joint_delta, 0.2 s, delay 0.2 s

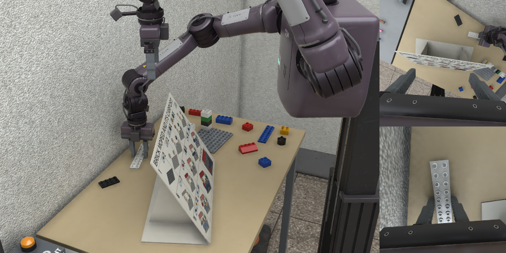R joints 74 26 -112 51 -59 6 38, 575 -257 12, 0 0 -100, -99 14 0, 35. L joints 152 -4 -138 90 -35 62 -172, 483 -11 445, 0 0 -100, 0 -100 0, 110. Torso joints 875. Base. Camera 367 1148 902, 2 -87 -48, -100 -1 -1

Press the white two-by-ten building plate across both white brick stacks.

R507510503516494497503465 B500500500
